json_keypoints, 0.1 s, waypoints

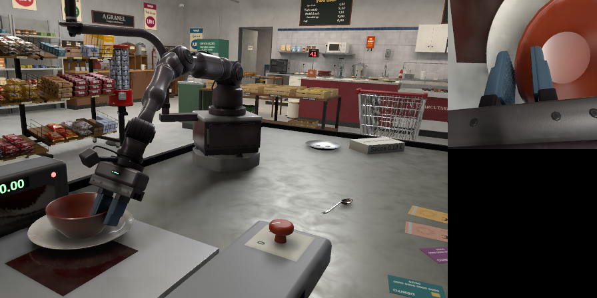R 498 -418 48, 30 -42 -86, -61 -78 17, 21. Camera 1189 -415 360, -92 31 -25, 32 95 3
{"arm": {"points": [462.6, -368.2, 151.3, 510.8, -402.5, 45.0, 486.2, -434.0, 51.7]}}

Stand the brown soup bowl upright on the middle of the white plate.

{"arm": {"points": [463.0, -367.1, 150.2, 513.6, -397.9, 42.9, 483.2, -436.6, 51.3]}}
